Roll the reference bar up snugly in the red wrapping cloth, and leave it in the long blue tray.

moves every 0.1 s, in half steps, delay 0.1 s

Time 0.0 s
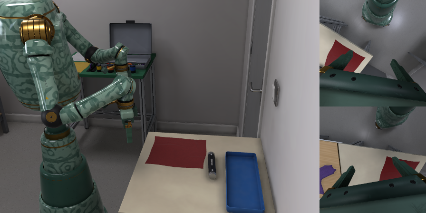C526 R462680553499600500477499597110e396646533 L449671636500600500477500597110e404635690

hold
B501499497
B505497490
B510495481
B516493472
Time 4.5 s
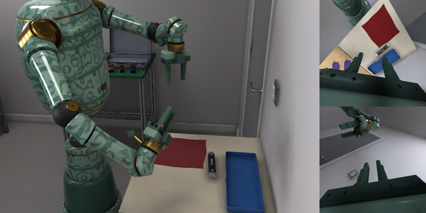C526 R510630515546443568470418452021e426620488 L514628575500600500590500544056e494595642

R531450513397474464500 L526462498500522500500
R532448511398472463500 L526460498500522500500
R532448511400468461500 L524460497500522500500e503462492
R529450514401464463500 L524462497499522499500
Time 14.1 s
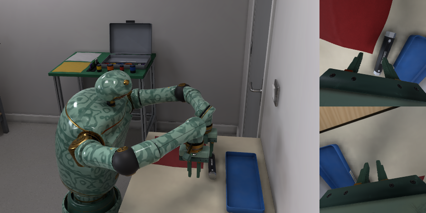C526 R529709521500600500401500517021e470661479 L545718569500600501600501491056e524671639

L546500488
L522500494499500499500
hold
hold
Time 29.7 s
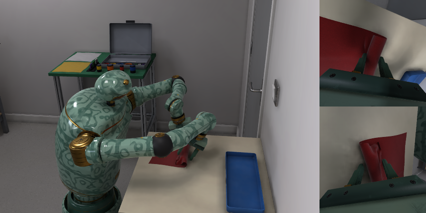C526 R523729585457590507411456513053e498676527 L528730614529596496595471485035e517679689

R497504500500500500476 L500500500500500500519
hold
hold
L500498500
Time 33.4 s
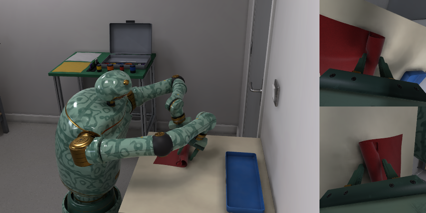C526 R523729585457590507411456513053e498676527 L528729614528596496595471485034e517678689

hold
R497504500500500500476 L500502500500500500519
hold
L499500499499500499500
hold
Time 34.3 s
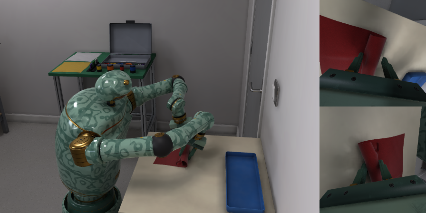C526 R523730585464593505408464514035e497675525 L527729614521598497597479485053e517677689

R501500499490500441500 L501494499510500559500
R504500499492500440500e491484473 L501500499508500560500
R503502500493500444500 L500508500507500556500
R503502500492500453500 L494518500506500548500
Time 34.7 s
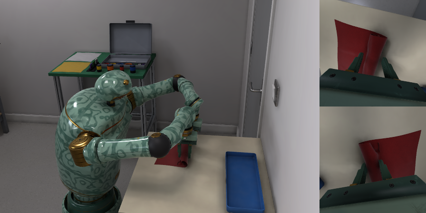C526 R523730585504600499401504515035e495671517 L528727614480598503597520485053e520676682

R501502501495498467500 L493518501505500533500
L496510501502500514500
R499502499499500496500
hold
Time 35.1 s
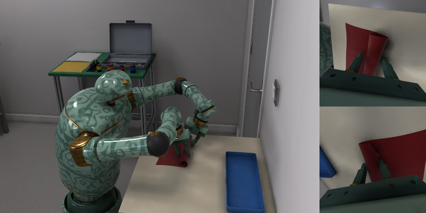C526 R523730585529596496405529514035e494668516 L527729614457590506589544486053e522677677

hold
hold
hold
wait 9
R501500499499500501519 L496504501500500500476
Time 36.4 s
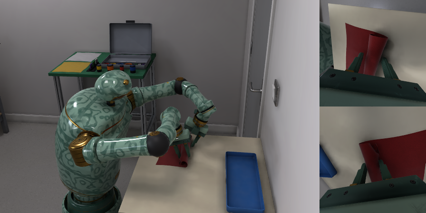C526 R523730585529596496406530514035e494668516 L527729614457590506589543486053e522677677

hold
R500500500
hold
hold
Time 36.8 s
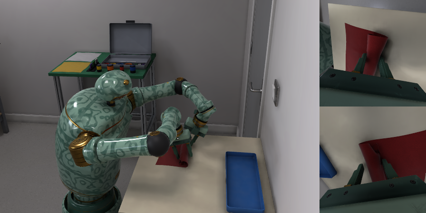C526 R523730585529596495405529514054e494668516 L527730614457590506589544486035e522678678

R499494501502500511500 L500500500499500490493
R496482501504500526500 L500500500497500473500
R494480500507500540500 L500500500494500457500
R499486499507500553500 L501498501493500447500
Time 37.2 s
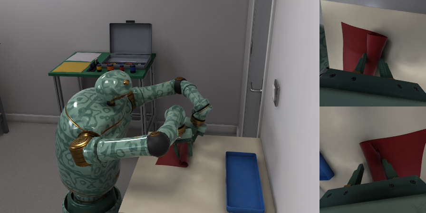C526 R523728585516599497402517514054e495668516 L527730614469595505594532485034e521678680

R501496499508500560500 L503498500493500442500
R503504500508502560500 L504500499492500440500
R499512501509500554500 L503500500491500446500e489510524
R494518503509500546500 L503500500494500454500
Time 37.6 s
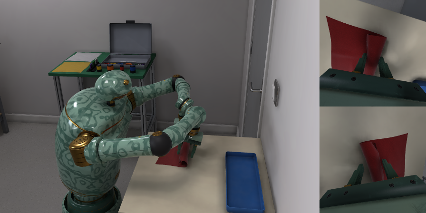C526 R523727585474596504405474515054e496671522 L528730614511599498598489485034e518677687

R493516501506500530500 L501500499496500469500
hold
hold
L499502501500500500500
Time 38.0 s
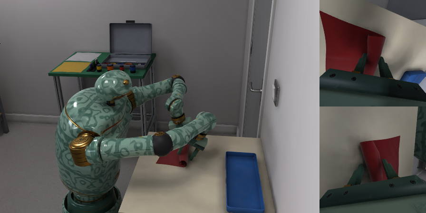C526 R523729585457590507411456513054e498675528 L528729614529596496595471485034e517678689

hold
hold
R497504500500500500476 L500502500500500500519
hold
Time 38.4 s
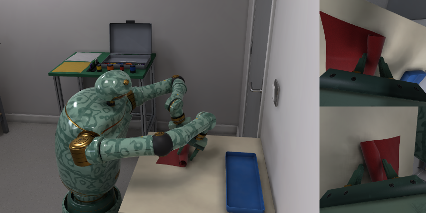C526 R523729585457590507411457513054e498675527 L528729614529596495594471485034e517678689

hold
hold
R499500499499500496500 L497496500501500504500
R499500499497500481494 L496488501503500519500
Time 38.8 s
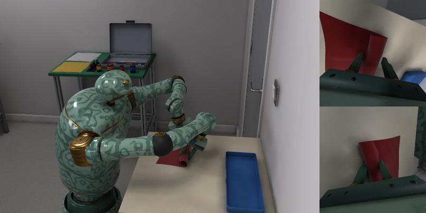C526 R522730585457590507411456513035e498676527 L528730614529596495595471485053e517678689

R500500500493500466500 L496480501504500534500
R501500499491500451500 L497482500508500547500
R503500500491500443500 L500490500509500557500
R504500499492500440500 L501498499508500560500
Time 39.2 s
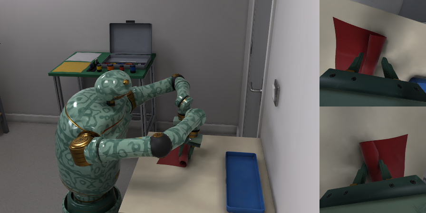C526 R523730585483599502403483515035e497673522 L527727614501600500599499485053e518676687

R503500500491500443500 L501504499509500557500
R500500500493500450500 L497514500507500550500
R500500500493500460500 L493518501507500540500
R500500500495500477500 L493514501503500521500
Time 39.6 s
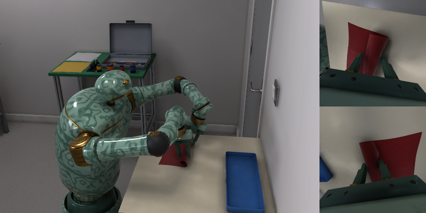C526 R523730585523597497404523514035e494668517 L527729614462592506591538486053e521676679

R500502500499500493500
hold
hold
R500502500500500500519 L497504500501500501476
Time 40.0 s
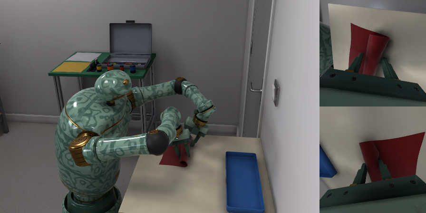C526 R523730585529596496405529514035e494667517 L527729614457590506589543486053e522677677

hold
hold
R500498500
R500496500501500504500 L499502501499500496500
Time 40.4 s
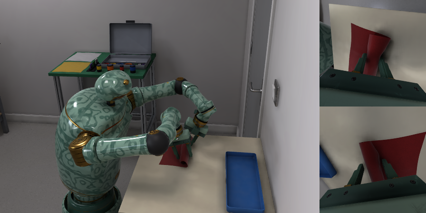C526 R523730585529596496405529514054e494667517 L527729614456590507589544486035e522677677

R497488500503502519500 L500502500497500481494
R494480500504502534500 L500502500495500464500
R497482500506500548500 L501502501493500450500
R501492501509498557500 L503502500490500441500
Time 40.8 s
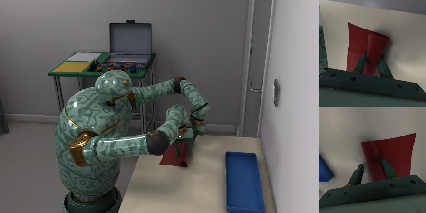C526 R523727585512599498402512515054e494667517 L527729614472596505595529485035e521677680

R503500500510500559500 L506502500489500437500
R500506500509500557500 L504502499490500439500
R496514501507500550500 L503500500491498446500
R494518503507500540500 L501500499492500459500
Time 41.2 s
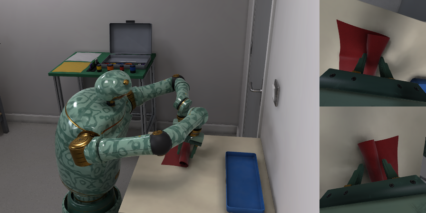C526 R523728585469595504406469514054e496671523 L527730614514599498598485485035e518677687

R494514500503500521500 L500500500495500477500
hold
R499504499500500500500
hold
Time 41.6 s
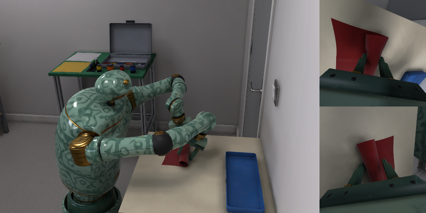C526 R523729585457590507411456513053e498675528 L528729614528596496595472485034e517677689

hold
R497504500500500500476 L501502499499500499519
hold
hold
R499500499
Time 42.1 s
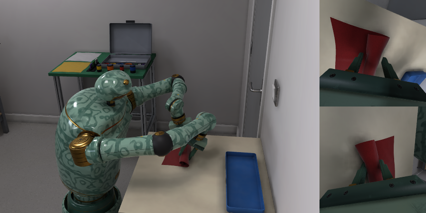C526 R522730585456590507411456513036e498675528 L528730614528596496595472485053e517677689

R499500499499500496500 L497496500500500503500
R500500500497500481492 L496488501503500516500
R501500499493500466500 L494480500505500533500
R501502499493500450500 L496482498506500548500
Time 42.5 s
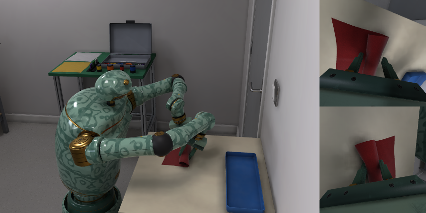C526 R522730585461592506409461513036e497674526 L528729614524597496596476485053e517676689

R504502499491500443500e489484456 L501490499509500557500
R503500500492500440500 L503498500508500560500
R503498500493502442500 L500506500509500557500
R501498501493500450500 L494514500507500550500
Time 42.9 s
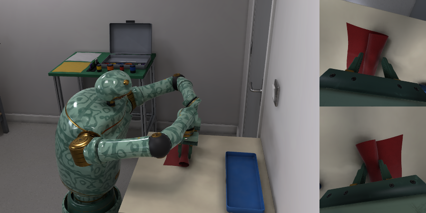C526 R523730585500600500401500515035e495670518 L528727614485599502598516485053e519674684

R500498500493500460500 L492518500507500540500
R500498500495500477500 L494512500503500521500
R500500500499500493500 L497504503501500507500
R500500500
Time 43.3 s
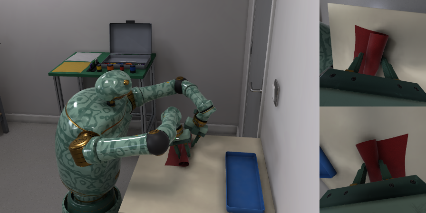C526 R523730585529596496405529514035e494666517 L527729614457590506589543486053e522676677

hold
R500500500500500500518 L497504500500500500476
hold
hold
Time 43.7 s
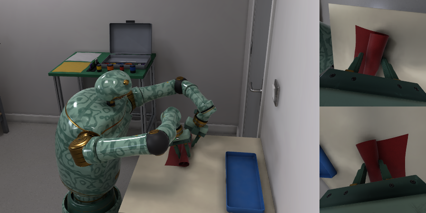C526 R523730585529596496405529514038e494666517 L527729614457590506589544486044e522676677

hold
R497496500501500504500 L499502501500500494500
R496488501503500519500 L499502501498500480493
R496480501504500534500 L500502500495500464504
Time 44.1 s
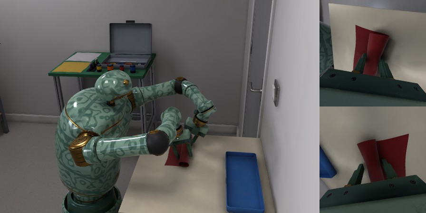C526 R523730585528596496405528514053e494667516 L527729614457590506589543486035e522676677

R497484500506500548500 L501502501493500450500e485506538
R500492500507500556500 L504502502491500443500
R503500500510500559500 L504502499490500439500
R501504501510500559500 L504502499490500439500
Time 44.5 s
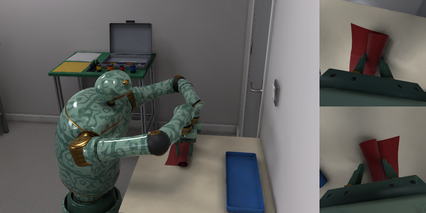C526 R523727585495600500401495515053e495668519 L527729614488599502598513485035e519677684

R497514500507500550500 L503502500491500446500
R493518501507500537500 L501500499492500459500
R494514500503500521500 L500500500495500477500
hold
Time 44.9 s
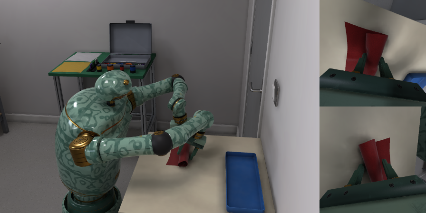C526 R522729585459591506410459513053e497674527 L528729614525597496596475485035e517677689

hold
R499504499500500500476 L501502499499498499518
hold
hold
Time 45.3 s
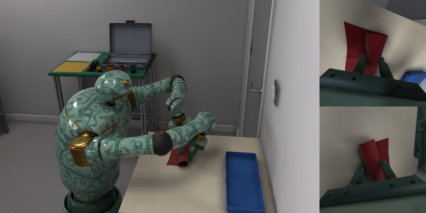C526 R522730585456590507411456513035e498675528 L528729614528596495595472485040e517677689

hold
hold
R500502500498502489500 L497492500502500509500
R500502500496502471500 L496482501504500526500
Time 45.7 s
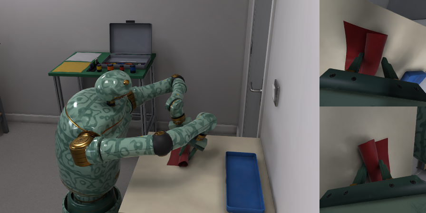C526 R522730585456590507411456513035e498675528 L528730614528596495595472486053e517677689

R501502499492500456500 L497480500506500543500
R504500499490500444500 L500486500507500553500
R506500500492500440500 L501496499509500557500
R503500500493500439500 L501502499508500560500
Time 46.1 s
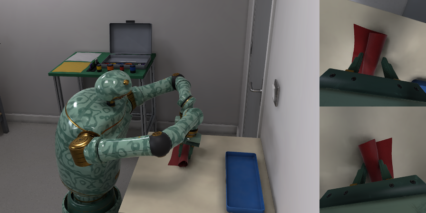C526 R523730585488599501402488515035e496671521 L528727614496600500599504485053e518675686

R501498499493500444500 L497510500509500554500
R500498500492500453500 L493518501508500547500
R501498501494500470500 L493516501504500531500
R500498500498500486500
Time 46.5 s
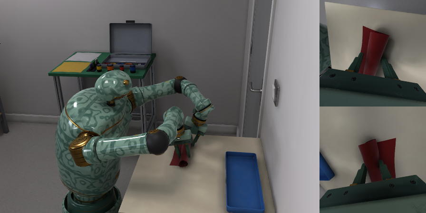C526 R523730585526596496405526515035e494666517 L527729614459591506590541486053e522676679

hold
L496504501
R499500501
hold
hold
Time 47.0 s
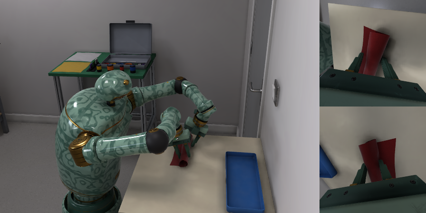C526 R523730585529596496406530515035e494665517 L527729614457590506589543486053e522676677

hold
hold
R500502500500500500519 L496504501501500501476
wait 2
R499498501
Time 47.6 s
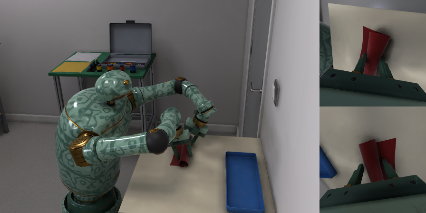C526 R524730585529596496406529515054e494665517 L527730614457590507589544487035e522677677

R499496501501500504500 L499500499499500496500
R496486501503500519500 L500500500497500481500
R494480500504500534500 L500500500495500464500
R497484500506500548500 L500500500493500450500
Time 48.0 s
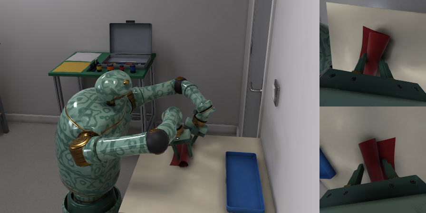C526 R523729585524597497404524515054e494665517 L527730614461592506591539486035e522677679

R501492501509500557500 L503498500491500443500
R503498500510500559500 L503498500490500441500
R500506500509500557500 L503498500491500443500
R496514501507500550500 L501498499493500450500e492508518
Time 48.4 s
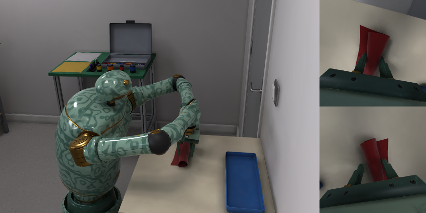C526 R523727585484599502402484515054e496669521 L527730614500600500599500485035e518676686

R493518501508500539500 L501498499493500460500
R494512500505500520500 L500500500495500477500
R497504500501500507500
hold
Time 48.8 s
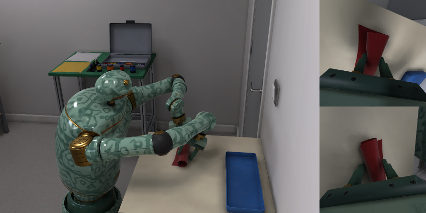C526 R523729585457590507411457513054e497674528 L528730614529596495595471486035e517677689

hold
hold
R497506500500500500476 L500500500500500500519
hold
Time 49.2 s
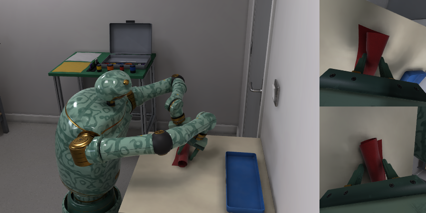C526 R523729585457590507411456513054e498674528 L528730614529596495595471486040e517677689

hold
hold
R497500500
R499500499498500489492 L497492500502500511500
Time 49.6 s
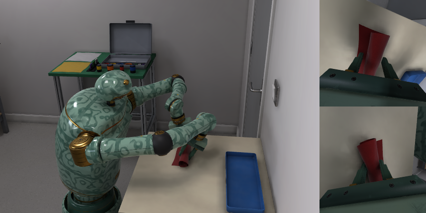C526 R522730585456590507411456513036e498674528 L528730614529596495595471486054e517677689

R499500499494500473500 L496482501504500526500
R501502499492500456504 L496480501508500541500
R504502499491500446500 L499486499507500553500
R504502499492500440500e490482463 L501496499508500560500
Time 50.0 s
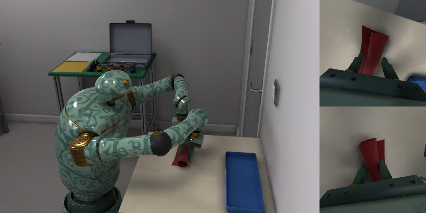C526 R522730585477597503404477515035e497672523 L527727614507600499599493485054e517675688

R504502499490500439500 L503502500508500560500
R504502499491500443500 L500510500509500554500
R503502500494500452500 L493518501506500546500
R500502500495498467500 L492516500504500531500
